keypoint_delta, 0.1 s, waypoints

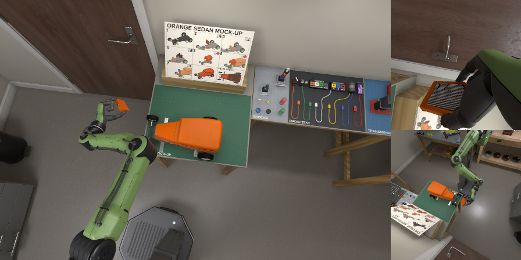R -359 1112 418, 73 44 52, -52 -12 84, 39, tips 16 11 124, 15 86 125, 6 45 63, -10 42 56. Base. Camera 2220, 0 97 26, 100 0 0

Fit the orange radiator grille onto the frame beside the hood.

R500499500491499513506503487t500515498i501486499m500500500r500500501 B500500417
